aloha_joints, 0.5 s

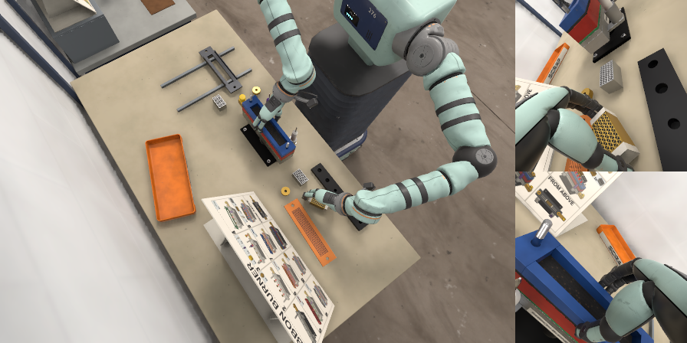R joints 120 18 -100 86 -129 77 -104, 513 116 117, 0 0 -100, 100 5 0, 47, tips 13 9 105, 18 69 105, 3 69 105. L joints 37 84 -38 91 133 -62 -37, 488 394 27, 0 0 -100, -55 84 0, 75, tips 13 4 105, 18 -84 106, 3 -83 106. Torso joints 223. Base. Camera 782 453 940, -18 -26 -95, -85 52 2
[0.646, 1.465, -0.663, 1.588, 2.313, -1.088, -0.654, 0.93, 0.013, 0.004, 0.105, 0.018, -0.084, 0.106, 0.003, -0.083, 0.106, 2.086, 0.314, -1.740, 1.494, -2.245, 1.346, -1.811, 0.59, 0.013, 0.009, 0.105, 0.018, 0.069, 0.105, 0.003, 0.069, 0.105, 0.223, 0.000, 0.000, 0.000]

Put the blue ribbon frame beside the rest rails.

[0.660, 1.486, -0.656, 1.601, 2.329, -1.106, -0.632, 0.99, 0.013, 0.007, 0.105, 0.018, -0.085, 0.106, 0.003, -0.086, 0.106, 2.086, 0.315, -1.740, 1.495, -2.245, 1.347, -1.811, 0.40, 0.014, 0.029, 0.102, 0.018, 0.056, 0.104, 0.003, 0.060, 0.104, 0.223, 0.000, 0.000, 0.000]
